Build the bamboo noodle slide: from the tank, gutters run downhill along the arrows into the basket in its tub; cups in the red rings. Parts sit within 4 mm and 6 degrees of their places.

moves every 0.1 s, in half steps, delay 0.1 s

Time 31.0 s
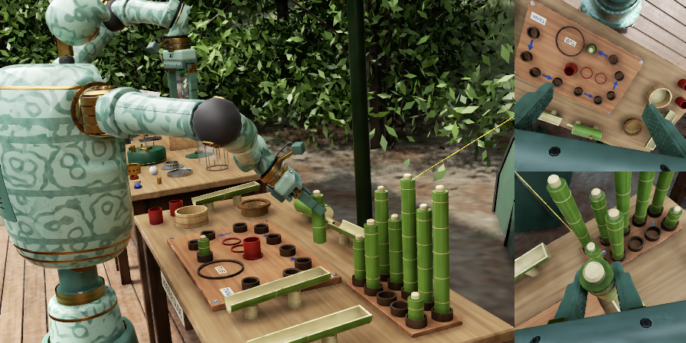C514 R524615611573569501502500400031e478548545 L444552675499600500445499584110e392491725

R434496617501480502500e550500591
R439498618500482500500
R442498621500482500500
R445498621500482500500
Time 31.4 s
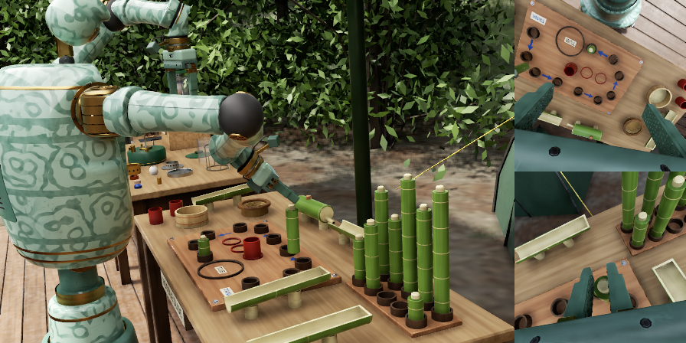C514 R511615637572569511516500401000e488549567 L444552675499600500445499584110e392491725

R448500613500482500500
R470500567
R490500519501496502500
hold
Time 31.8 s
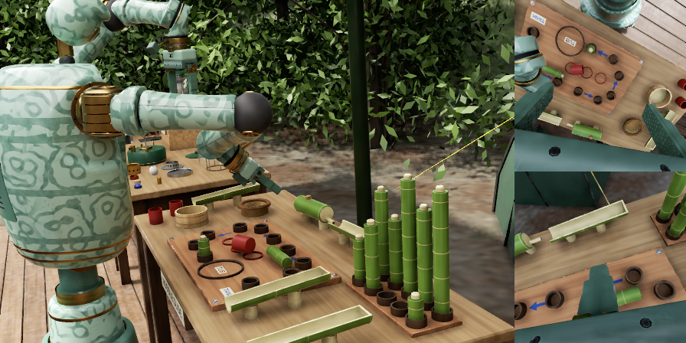C514 R504615653570569517524500403000e491551581 L444552676499600500445499584110e392491725

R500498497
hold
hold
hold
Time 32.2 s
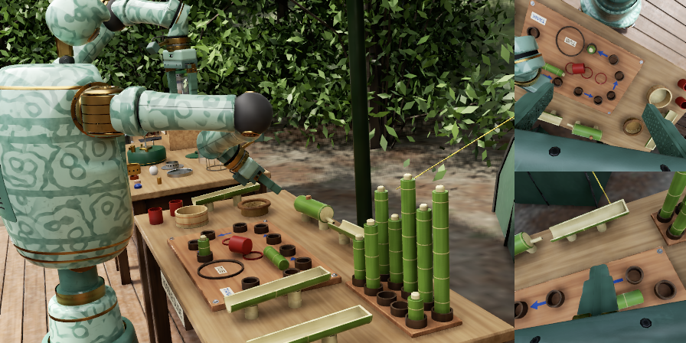C514 R504615653570569517524500403000e491551581 L444552676499600500445499584110e392491725

hold
hold
R492510512498490507540
R485520526494480515540
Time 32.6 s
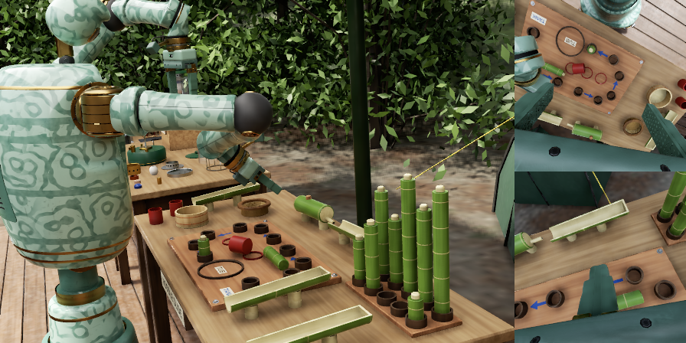C514 R503616653568571519527500404016e491551581 L444552675499600500445499584110e392491725

R482524528489468525540
R478524526487458531520
R476524525483454535500
R477524522478452536500
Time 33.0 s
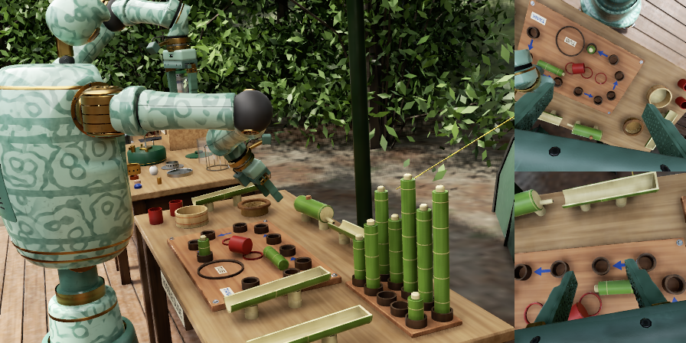C514 R498622660540588526556499417060e491549580 L444552675499600500445499584110e392491725

R475526520476450533500
R474528516472448531500
R476528512469448528500
R478530505466450525500
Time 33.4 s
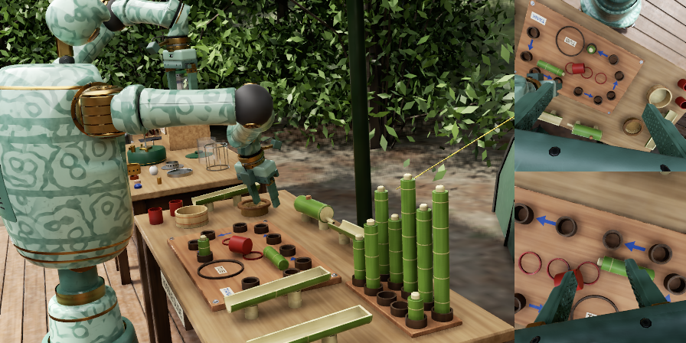C514 R494629663511598515583500444060e492547587 L444552675499600500445499584110e392491725

R480532501463450521500
R485532497463448518500
R492532494462448514500
R498532491459450510500
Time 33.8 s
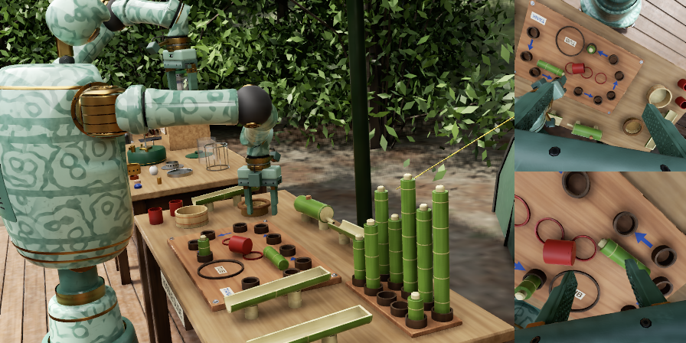C514 R491635662498600491597500475060e490551602 L444552675499600500445499584110e392491725

R504532489458450506500
R510530487459452500500
R513526484461454496500
R513526484464456494500
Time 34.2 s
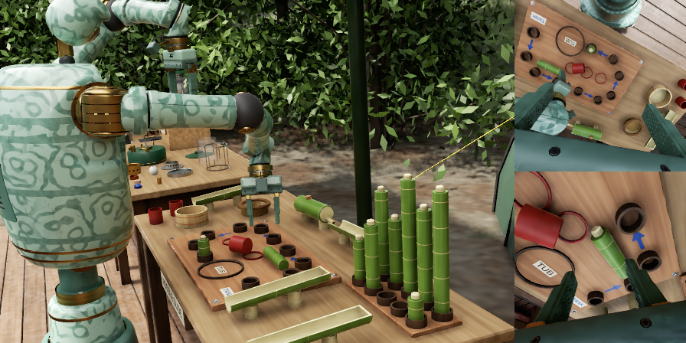C514 R493642660504592460599500512060e485556619 L444552675499600500445499584110e392491725

R513526484471464493500
R510526484479474494500e483534520
R505516491
R502506496499496498500
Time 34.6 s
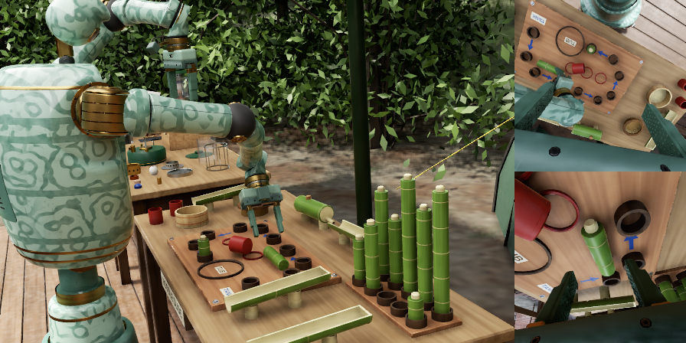C514 R496647657517584448595500531060e481563624 L444552675499600500445499584110e392491725

hold
hold
R502516490499500498500
R506532479499498498500
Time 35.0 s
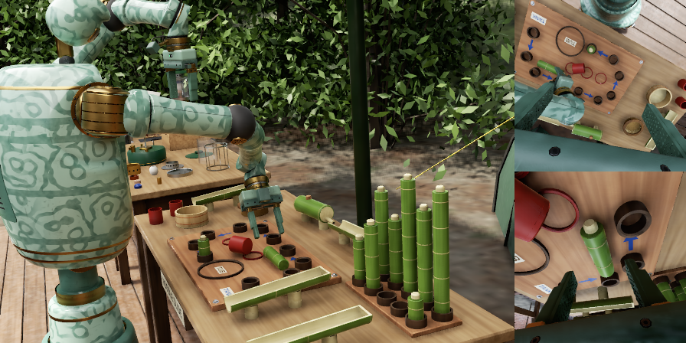C514 R496648656517584448595500532060e481564624 L444552675499600500445499584110e392491725

R508542475
R508548478
R507544481
R504536483
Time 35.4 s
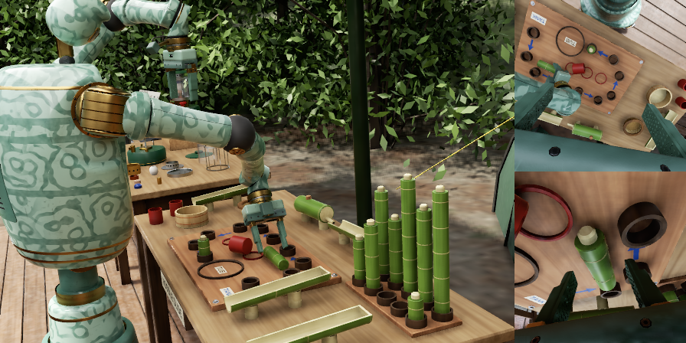C514 R498658651518583448595500532060e480570622 L444552675499600500445499584110e392491725

R503528487
R502520490500498500460
R501510494500498500460
R500502497500500500460
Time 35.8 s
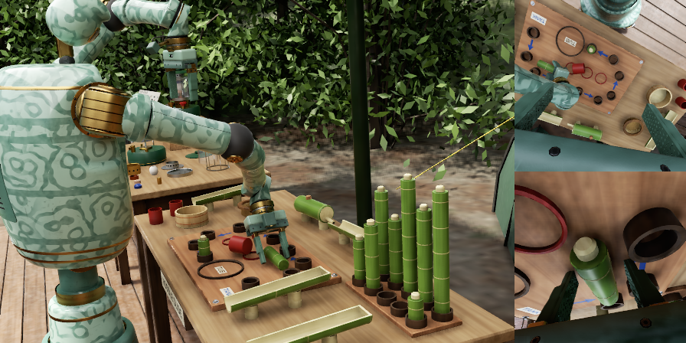C514 R498663649518583448594500533030e479573621 L444552675499600500445499584110e392491725

R499500498500500500470
R499498498
R499484498
R498464501501502502500
